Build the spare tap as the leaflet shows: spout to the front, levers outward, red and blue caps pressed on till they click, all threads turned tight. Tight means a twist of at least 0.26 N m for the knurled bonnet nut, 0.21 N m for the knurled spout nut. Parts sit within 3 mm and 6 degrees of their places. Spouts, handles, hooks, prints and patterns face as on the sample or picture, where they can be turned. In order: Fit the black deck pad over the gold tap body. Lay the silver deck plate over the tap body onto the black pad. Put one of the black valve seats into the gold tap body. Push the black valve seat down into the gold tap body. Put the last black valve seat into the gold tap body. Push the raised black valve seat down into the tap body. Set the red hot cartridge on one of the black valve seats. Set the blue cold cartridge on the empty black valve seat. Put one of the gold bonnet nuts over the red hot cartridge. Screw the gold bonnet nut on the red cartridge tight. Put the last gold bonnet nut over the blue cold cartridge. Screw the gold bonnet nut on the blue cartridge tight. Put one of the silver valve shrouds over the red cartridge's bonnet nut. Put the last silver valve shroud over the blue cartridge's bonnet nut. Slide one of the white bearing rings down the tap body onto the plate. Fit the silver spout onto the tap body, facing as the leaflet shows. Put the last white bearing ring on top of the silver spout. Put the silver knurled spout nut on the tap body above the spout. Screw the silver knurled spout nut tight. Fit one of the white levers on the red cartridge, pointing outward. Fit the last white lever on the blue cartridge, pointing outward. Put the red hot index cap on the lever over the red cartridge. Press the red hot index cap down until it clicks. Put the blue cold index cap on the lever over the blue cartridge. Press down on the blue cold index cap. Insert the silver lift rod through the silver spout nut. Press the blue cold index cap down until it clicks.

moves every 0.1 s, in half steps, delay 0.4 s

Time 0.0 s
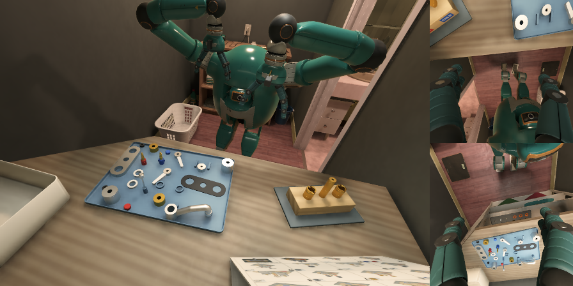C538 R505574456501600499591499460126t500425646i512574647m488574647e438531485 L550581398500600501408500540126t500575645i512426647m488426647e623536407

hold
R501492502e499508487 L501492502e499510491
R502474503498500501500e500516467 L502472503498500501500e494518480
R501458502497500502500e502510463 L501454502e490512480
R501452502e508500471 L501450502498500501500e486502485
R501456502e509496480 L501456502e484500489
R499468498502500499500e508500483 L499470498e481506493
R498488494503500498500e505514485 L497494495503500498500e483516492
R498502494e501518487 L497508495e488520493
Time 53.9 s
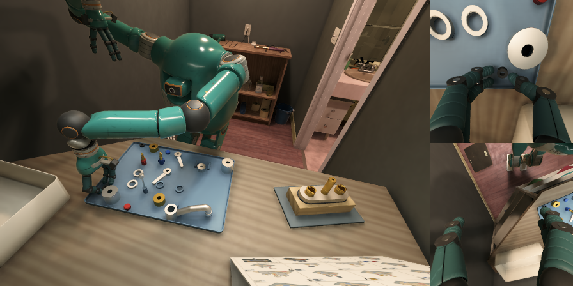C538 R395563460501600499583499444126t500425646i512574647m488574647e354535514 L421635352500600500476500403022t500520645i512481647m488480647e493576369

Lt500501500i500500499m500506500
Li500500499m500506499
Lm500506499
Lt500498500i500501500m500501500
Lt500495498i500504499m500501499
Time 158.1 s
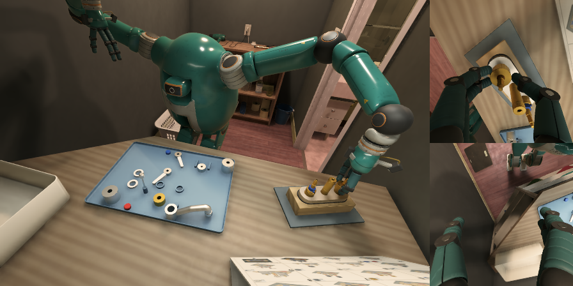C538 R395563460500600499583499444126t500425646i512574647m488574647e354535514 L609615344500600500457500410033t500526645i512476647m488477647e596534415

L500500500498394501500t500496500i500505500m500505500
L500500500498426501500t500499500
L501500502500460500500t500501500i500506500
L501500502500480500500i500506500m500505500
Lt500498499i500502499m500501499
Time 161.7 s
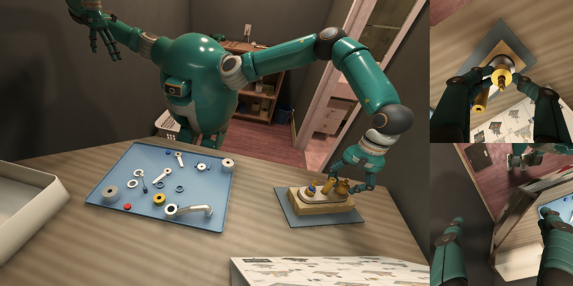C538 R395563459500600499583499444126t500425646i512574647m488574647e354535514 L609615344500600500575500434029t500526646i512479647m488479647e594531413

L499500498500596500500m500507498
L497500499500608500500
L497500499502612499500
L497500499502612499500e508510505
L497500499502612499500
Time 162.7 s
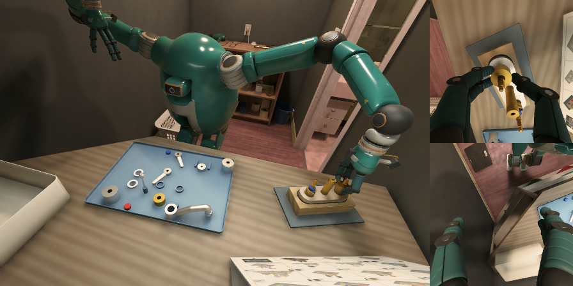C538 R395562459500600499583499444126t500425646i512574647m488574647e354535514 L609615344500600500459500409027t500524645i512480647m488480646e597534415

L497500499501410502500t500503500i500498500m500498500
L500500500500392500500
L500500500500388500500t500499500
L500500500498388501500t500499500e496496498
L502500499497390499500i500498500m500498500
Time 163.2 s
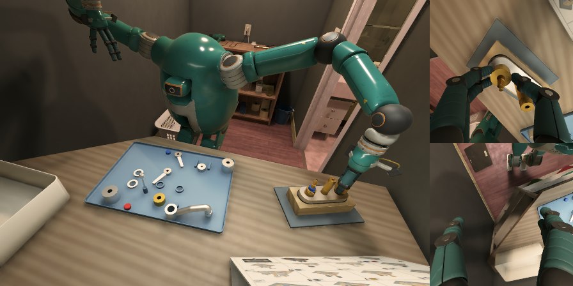C538 R395562460500600499583499444126t500425646i512574647m488574647e354535514 L609615344500600500432500427030t500525645i512478647m488478647e597535415

L503500501498390501500
L501498502500394500500t500497500i500506499m500504500
L500498500500426500500t500501500
L500500500500460500500m500505500
L501500502500480500500i500500499m500505500e504504502
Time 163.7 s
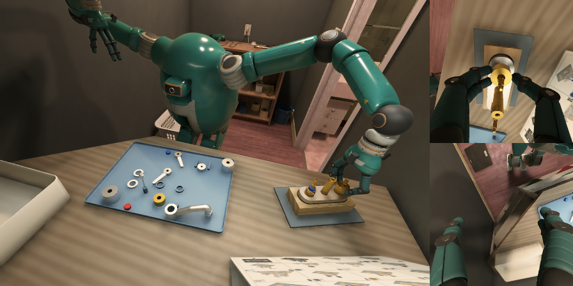C538 R395563459501600499583499444126t500425646i512574647m488574647e354535514 L609615344500600500528500404033t500526645i512476647m488476647e596533414

Li500501500m500501500
L501500497500512500500t500495499i500503499m500503499
L502502499500536500500t500492498i500506499m500505498
L500502500500568500500t500496499i500504499m500503498
L500500500500596500500t500496499i500505499m500504499
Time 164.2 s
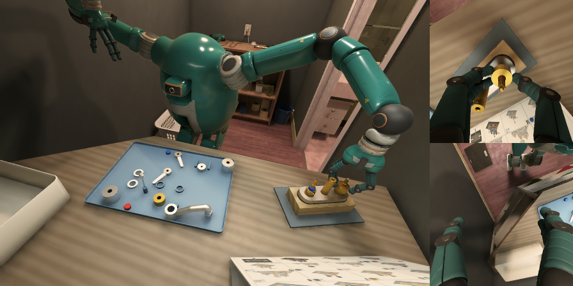C538 R395563460500600499583499444126t500425646i512574647m488574647e354535514 L609615344500600500577500436030t500527645i512480646m488480647e595532414

L499500498502608499500t500495499
L499500498502610499500i500506499m500505499e508512505
L497500499500612500500
L497502499500612500500i500506498
L497502499502612499500t500494498i500507497m500506498
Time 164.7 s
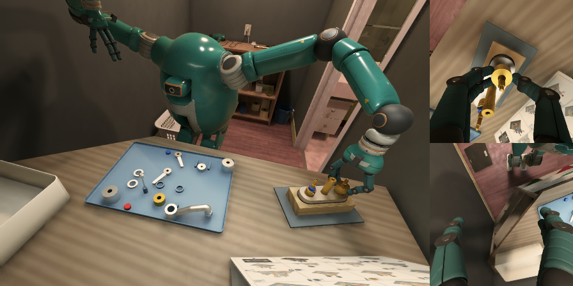C538 R395563460501600499583499444126t500425646i512574647m488574647e354535514 L609615344500600500540500408028t500525645i512480646m488480646e595532414

L497502499502604499500t500493498i500508497
L497502499500564500500t500492498m500507498e505510504
L497500499501524502500i500509498
Lt500493498
L497500499500500500500
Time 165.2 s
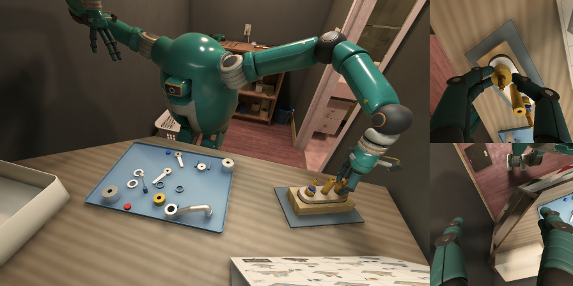C538 R395562460500600499583499444126t500425646i512574647m488574647e354535514 L609615344501600500441500419028t500525645i512479646m488480647e597534415

hold
hold
L497500499500494500500t500495499i500507498m500506498
L497500499500484500500t500498499i500502499m500502499
L497500499498448501500t500501500i500499500m500499500
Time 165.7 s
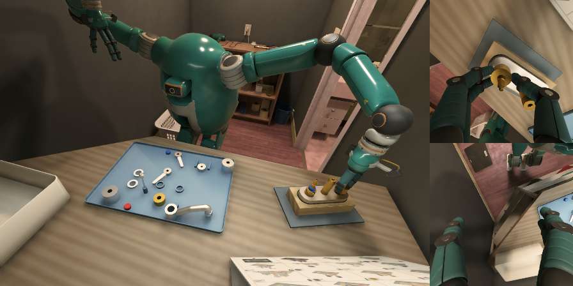C538 R395562460500600499583499444126t500425646i512574647m488574647e354535514 L609615344500600500420500440027t500524645i512479647m488480647e597536415

L497500499498410501500t500502500i500498500m500498500
L499500498498392501500t500503500i500498500m500498500
L500502500500388500500e497496495
L500500500498388501500t500501500i500499500
L502500499498388501500t500498500i500498500m500498500
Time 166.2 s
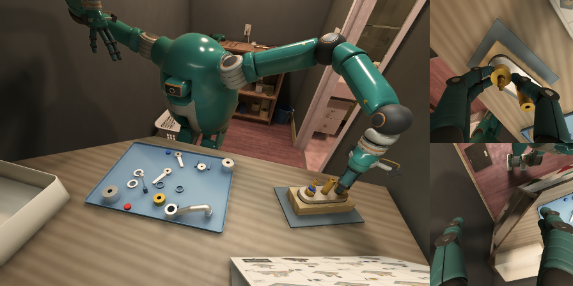C538 R395563460500600499583499444126t500425646i512574647m488574647e354535514 L609615344500600500432500427029t500525645i512478647m488479647e597535415

L503500501500388500500t500498500i500498500m500497500
L500500500500396500500t500498501i500505500m500505500e495494496
L500500500498426501500t500496501
L501500502498460501500t500501501
L501500502500480500500t500501500i500501500m500506500
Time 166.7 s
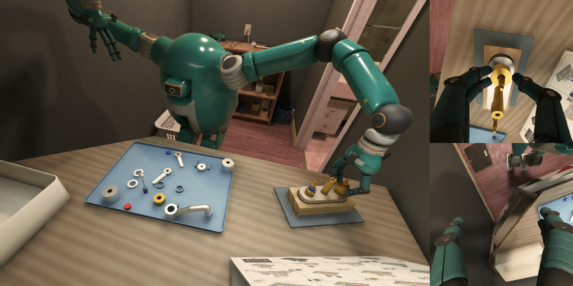C538 R395563460500600499583499444126t500425646i512574647m488574647e354535514 L609615344500600500528500404034t500527645i512476647m488477647e595533414

Lt500495499i500503499m500503499
L502500499500512500500t500490497i500505498m500504498
L502500499500536500500i500506498m500504498
L500500500502568499500m500506498
L500500500502596499500
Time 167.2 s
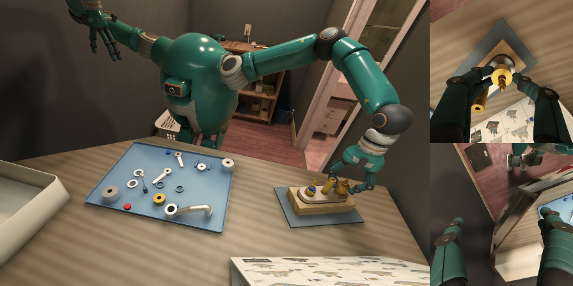C538 R395563460500600499583499444126t500425646i512574647m488574647e354535514 L609615344500600500577500436030t500527646i512479647m488480647e595532414

L498500501500608500500e509512506
L498500501500610500500
L497500499502612499500
L497500499502612499500
L497500499500612500500e508510505
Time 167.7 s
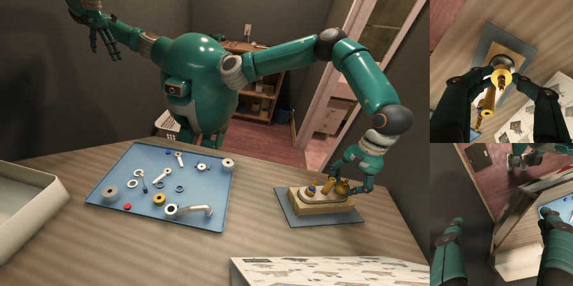C538 R395563460500600499583499444126t500425646i512574647m488574647e354535514 L609615344500600500540500408028t500525645i512479647m488480647e595532414

L502500499500604500500t500492498i500509497m500506498
L501500497500566500500t500492498i500512497m500506498
Lm500507498
L501500497
hold
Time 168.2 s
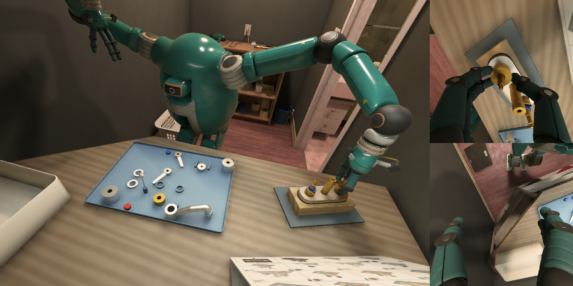C538 R395563460501600499583499444126t500425646i512574647m488574647e354535514 L608615344500600500441500419027t500523645i512477647m488481647e597535415

Lt500493498i500508498m500505499
L500500496500496500500t500498499i500503499m500501499
L500500496500486500500t500501500i500499500m500499500
L501500497498450501500t500502500i500498500m500498500
L501500497497410499500t500503500i500497500m500497500e497496499
L499500498500392500500t500503500
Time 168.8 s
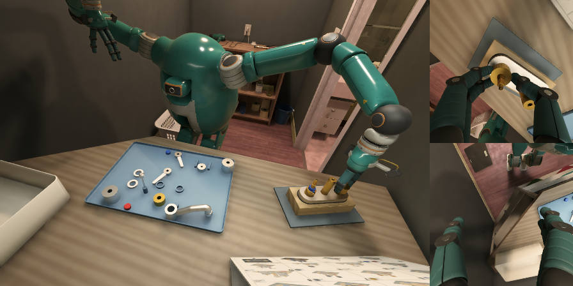C538 R395563460501600499583499444126t500425646i512574647m488574647e354535514 L609615344500600500421500439027t500524645i512478647m488482647e597535415

L500500500498390501500
L503500501498388501500t500499500i500499500m500497500
L502500499500388500500t500499500e496494498
L500500500500390500500
L500500500500396500500t500496500i500506499m500505500
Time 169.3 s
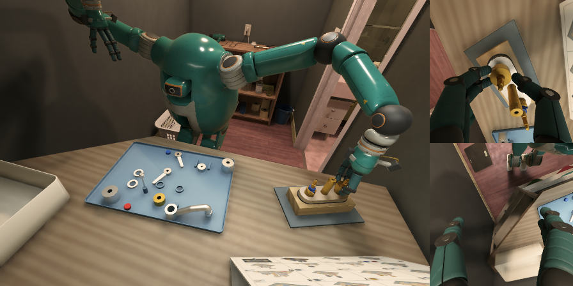C538 R395563460500600499583499444126t500425646i512574647m488574647e354536513 L608615344500600500466500406034t500527645i512475647m488477647e596535415

L501500502500426500500
L500500500500460500500t500501500i500506500m500506500
L501500502500480500500i500505500m500506500
L501500502500490500500t500498500i500501500m500501500
Lt500484496i500508497m500509497
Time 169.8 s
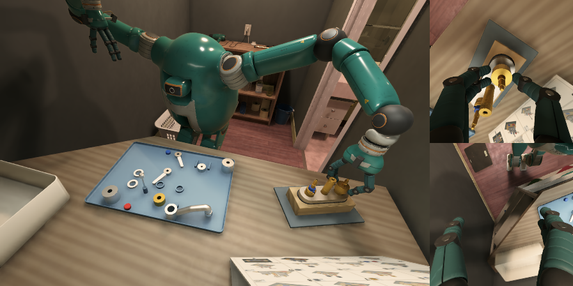C538 R395563459500600499583499444126t500425646i512574647m488574647e354535514 L609615344500600500563500422034t500526645i512475647m488476647e595532413

Lt500473489i500516493m500518492
L500502500500504500500t500473489i500518493m500520492
L500504500500506500500t500474489i500518493m500520492
L500506500500506500500t500472487i500521492m500523491
L500508500500510500500t500475489i500518493m500520492
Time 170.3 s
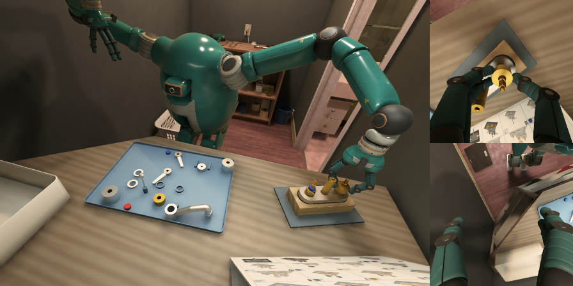C538 R395563460501600499583499444126t500425646i512574647m488574647e354535514 L609615344500600500578500437028t500525646i512480647m488480647e594531413

L498508501500526500500t500472487i500521492m500522491
L498508501500542500500t500469485i500523490m500525489e507508503
L498508501500550500500e507510503
L497506499502552499500e504508500
L497506499502552499500
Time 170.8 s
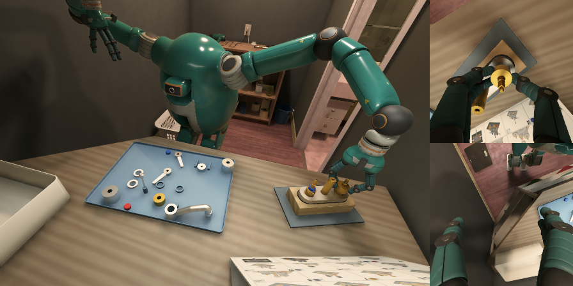C538 R395563460501600499583499444126t500425646i512574647m488574647e354535514 L609616344500600500574500433025t500523645i512480646m488481647e594532413

L499506498500552500500
L500506500500554500500
L500506500502550499500
L500506500502532499500
L500506500500516500500i500524490m500522490
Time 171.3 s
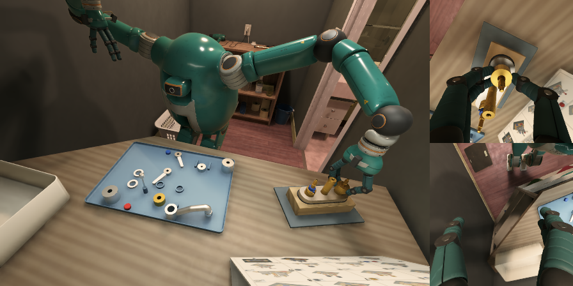C538 R395562460500600499583499444126t500425646i512574647m488574647e354535514 L609616344500600500541500409025t500523645i512480646m488482646e596533414

hold
hold
L500502500
L500500500t500476490i500519493m500517494
L500500500500504500500t500492497i500507498m500506498
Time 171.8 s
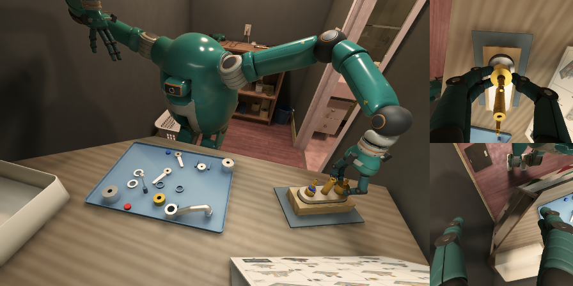C538 R395563460501600499583499444126t500425646i512574647m488574647e354535514 L609616344500600500511500401025t500523645i512480646m488482646e596533414

Lt500501500i500499500m500499500
Lt500502500i500498500m500498500
Lt500503500i500497500m500497500
Lm500497500
Lt500502500i500498500
Lt500499500
Lt500499500m500497500
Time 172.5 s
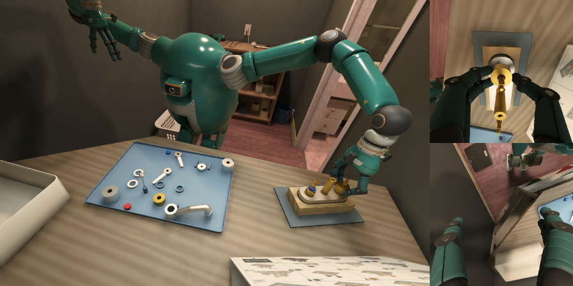C538 R395563460500600499583499444126t500425646i512574647m488574647e354535514 L608616344500600500509500400030t500526645i512477646m488480646e596533414

Lt500500501i500499500m500496500
Lt500501500i500498500
Lt500501500
Lt500501500m500498500
L500496500
L501478502
L501456502t500502500i500498500m500498500
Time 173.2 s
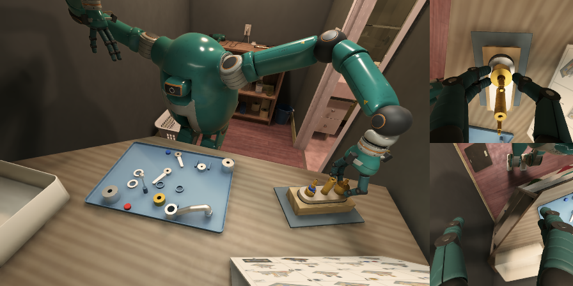C538 R395563460500600499583499444126t500425646i512574647m488574647e354535514 L609616344500600500509500400036t500527645i512474646m488475646e596533414

L500432500
L494420499t500502500e503492515
L464432499
L429454496
L405480497
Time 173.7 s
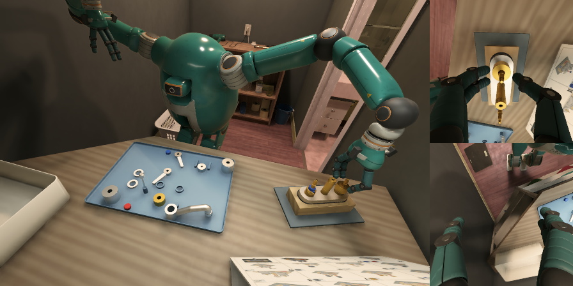C538 R395563460500600499583499444126t500425646i512574647m488574647e354535514 L609609344500600500509500400039t500529645i512472646m488472646e596532415

L394500497500498500500
L391508496
L391510496
L390510495e495514470
L388510496e493520464
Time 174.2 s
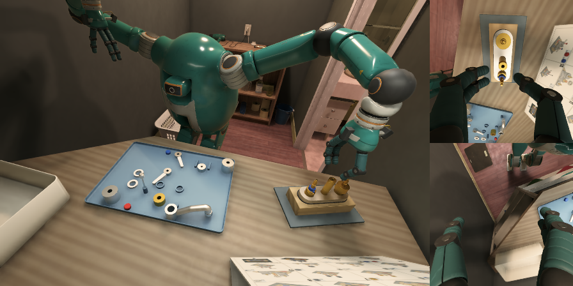C538 R395563460500600499583499444126t500425646i512574647m488574647e354535514 L592596344500600500509500400041t500530645i512471646m488472646e595529418

L388508496e489522457
L391510496e488524451
L391510496
L391508496499498503500
L391510496
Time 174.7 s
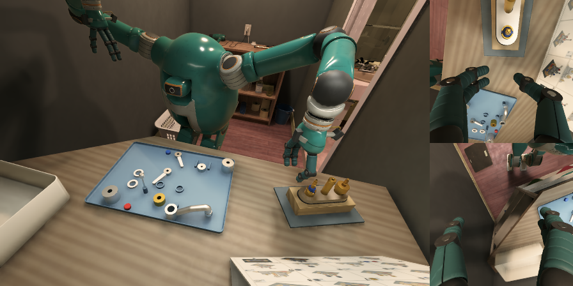C538 R395563459500600499583499444126t500425646i512574647m488574647e354535514 L562598343501600500509500400041t500530645i512471646m488472646e594531412

L391508496
L391510496
L391510496
L391510496
L391508496e424540433
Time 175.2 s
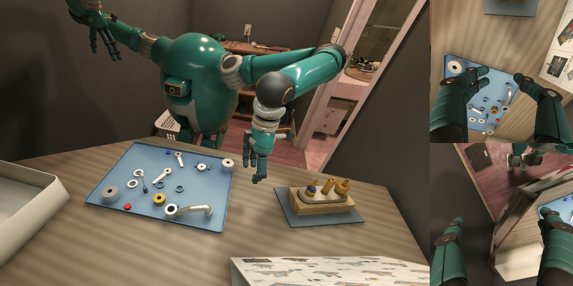C538 R395563460500600499583499444126t500425646i512574647m488574647e354535514 L532601342500600500510500401041t500530645i512471646m488472646e588539396

L391508496e416532440
L391508496500498500500e414528448
L391510496
L392514498
L399524498
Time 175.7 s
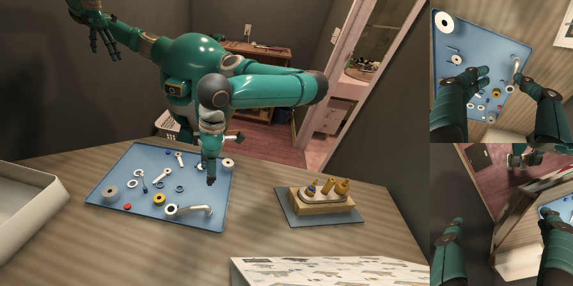C538 R395563459500600499583499444126t500425646i512574647m488574647e354535514 L502603341500600500510500401042t500530645i512471646m488471646e571553376

L413540498
L448558497
L483570499
L500562500499500503500
L502544499
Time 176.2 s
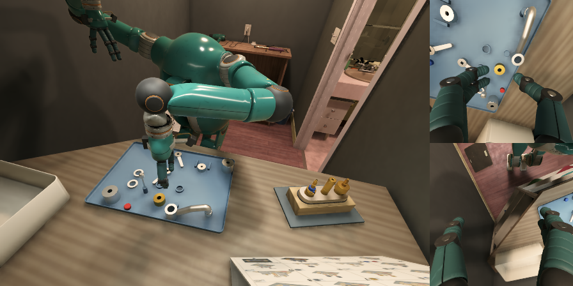C538 R395563460500600499583499444126t500425646i512574647m488574647e354535514 L474608341501600500511500401042t500530645i512471646m488471646e546560364

L502522499
hold
hold
L500500500
hold
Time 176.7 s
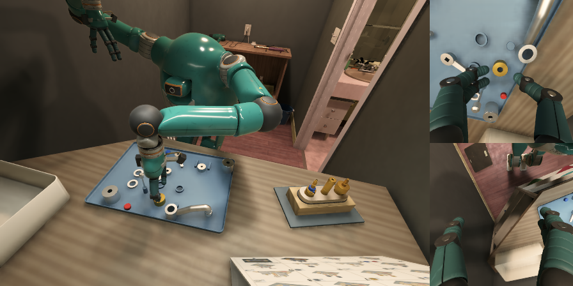C538 R395562459500600499583499444126t500425646i512574647m488574647e354535514 L469622340500600500511500401042t500530645i512471646m488471646e541568362

hold
L497514502
L493530504
L492540503
L496540500
L498532501
L500522500
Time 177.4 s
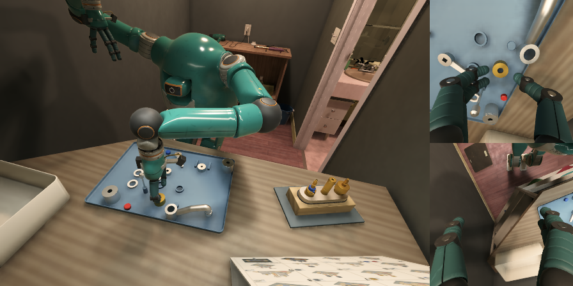C538 R395563460500600499583499444126t500425646i512574647m488574647e354535514 L469625341500600500511500401042t500530645i512471646m488471646e541568362

L500510500
L500504500
hold
Lt500496500i500504500m500503500
Lt500495500m500504500
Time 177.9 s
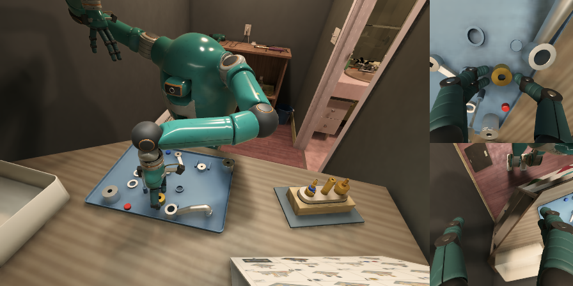C538 R395563460500600499583499444126t500425646i512574647m488574647e354535514 L468633341500600500511500401042t500530645i512471646m488471646e540573363

Lt500495500i500504500
Lt500495500i500504500m500504500
Lt500495500i500504500m500504500
Lt500495500i500504500m500504500
Lt500501500i500499500m500501500
Lt500496498i500503499m500502499
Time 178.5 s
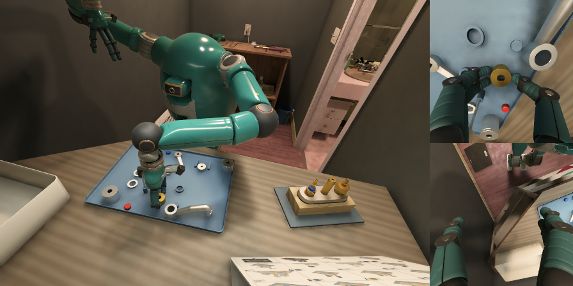C538 R395563460500600499583499444126t500425646i512574647m488574647e354535514 L468633341500600500511500401033t500525645i512475646m488475646e540573363

Lt500492497i500506498m500504498
Lt500489496i500508498m500506498
Lt500490497
L500494500m500507499
L500488500t500492498
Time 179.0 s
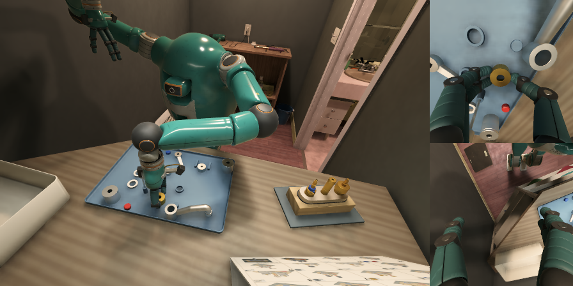C538 R395563460500600499583499444126t500425646i512574647m488574647e354535514 L468633341500600500511500401030t500523645i512476646m488477646e540573363

L498480501i500508498
L498474501
L500474500
L500480500
L500490500
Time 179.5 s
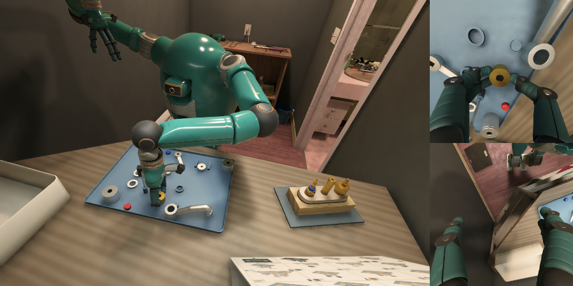C538 R395563459500600499583499444126t500425646i512574647m488574647e354535514 L468632341500600500511500401028t500522645i512477646m488477646e540572363

hold
hold
hold
hold
L500478500
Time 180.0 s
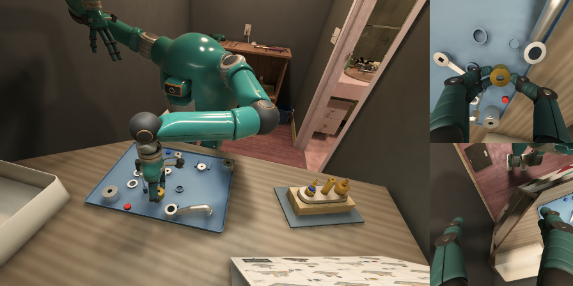C538 R395563459500600499583499444126t500425646i512574647m488574647e354535514 L468627341500600500511500401028t500522645i512477646m488478646e540570362

L504456500500498500500
L517438501500492500500
L537436502500486500500
L567450500500480500500
L594472499502476499500
L607482500502474499500
L607482500500474500500
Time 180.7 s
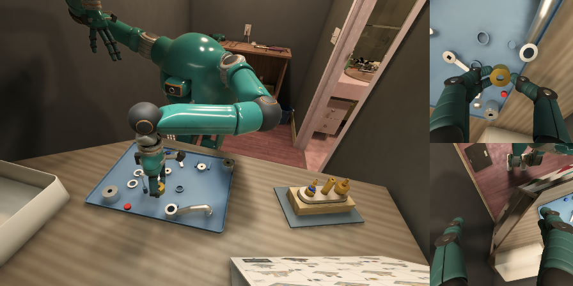C538 R395563459501600499583499444126t500425646i512574647m488574647e354535514 L470619341500600500513500401028t500522645i512477646m488478646e541566363

L607482500501474502500
L607482500503474501500
L605482501502474499500
L605482501502474499500
L607482500502474499500
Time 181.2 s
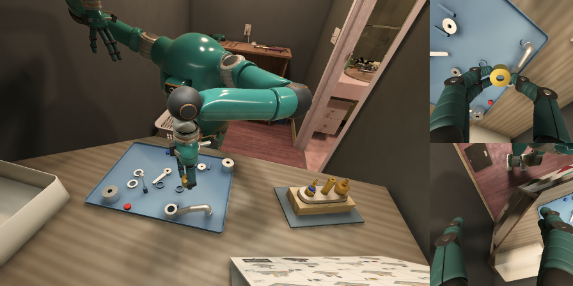C538 R395563459501600499583499444126t500425646i512574647m488574647e354535514 L494610341500600500535500406028t500522645i512477646m488478646e563558370

L607482500500474500500
L607482500500474500500
L607482500502474499500
L607482500502474499500e527462561
L607482500502474499500e522470557
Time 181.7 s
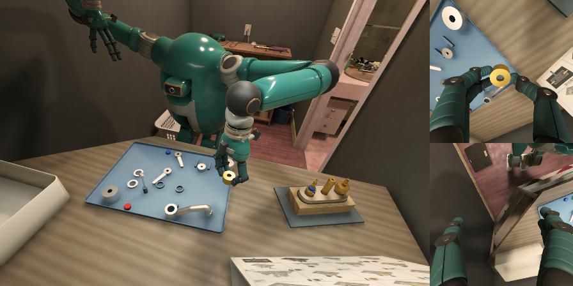C538 R395563459501600499583499444126t500425646i512574647m488574647e354535514 L523605341499600501557501418028t500522645i512477646m488478646e582546386

L607482500500474500500
L605484501501474497500
L603482501501474497500
L600486500502474499500
L585496500500478500500
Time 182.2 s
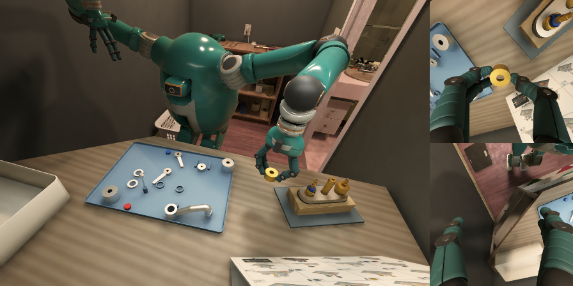C538 R395563460501600499583499444126t500425646i512574647m488574647e354535514 L552600341499600502576502435028t500522645i512477646m488478646e591534404

L565510501500482500500
L538520500502488499500
L514524500501494497500
L503516501499498498500
hold
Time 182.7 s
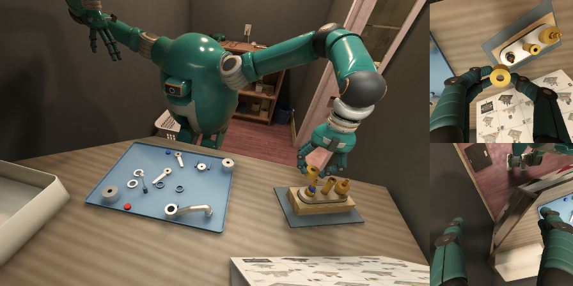C538 R395563460501600499583499444126t500425646i512574647m488574647e354535514 L579597341499600502589502454028t500522645i512477646m488478646e593529413

L500500500
hold
hold
hold
hold
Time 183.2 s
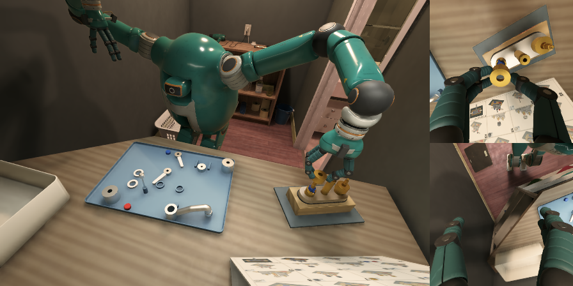C538 R395563459501600499583499444126t500425646i512574647m488574647e354535514 L584601341499600502592502460028t500522645i512477646m488478646e593529413

L501508502498500501500
L502518503497500502500
L502524503
L500526500e504508500
L499528498
L500526500
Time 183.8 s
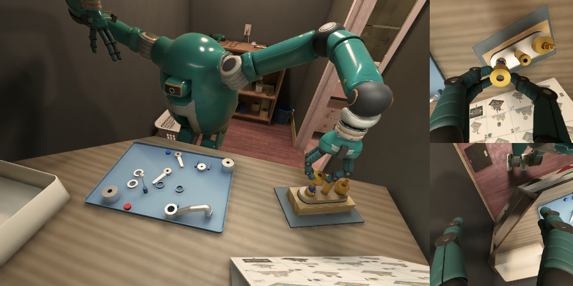C538 R395563459500600499583499444126t500425646i512574647m488574647e354535514 L584602341499600501592502460028t500522645i512477646m488478646e593529414

L498524501
L498518501
L500514500
L502510499
L500508500
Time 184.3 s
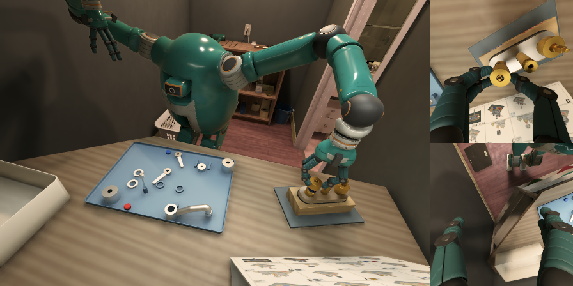C538 R395563459500600499583499444126t500425646i512574647m488574647e354535514 L584610341498600501592502460028t500522645i512477646m488478646e594530413

L500508500
L500508500
L500508500
hold
hold
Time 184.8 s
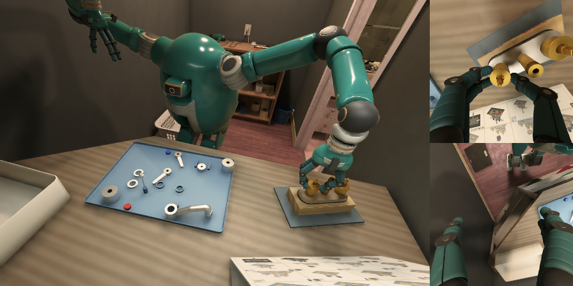C538 R395563459500600499583499444126t500425646i512574647m488574647e354535514 L584613341498600501592502460028t500522645i512477646m488478646e593531412

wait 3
L498502501499514498500
L497500502498530497500
L496500500501556497500
L497502499502578499500
L497502499500590500500i500505499m500506498e506510501
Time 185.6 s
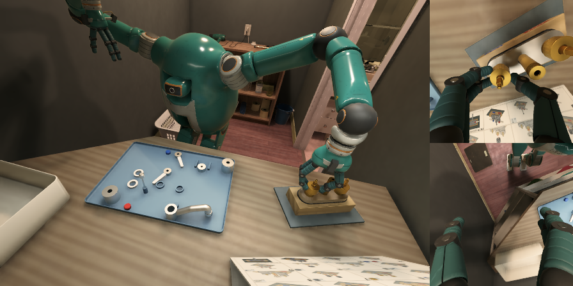C538 R395563460500600499583499444126t500425646i512574647m488574647e354535514 L584614341498600501592502460028t500522645i512477646m488478646e593531412

L498500501500592500500
L498500501502592499500
L497500499502590499500
L497500499500590500500
L498500501500590500500e507508503
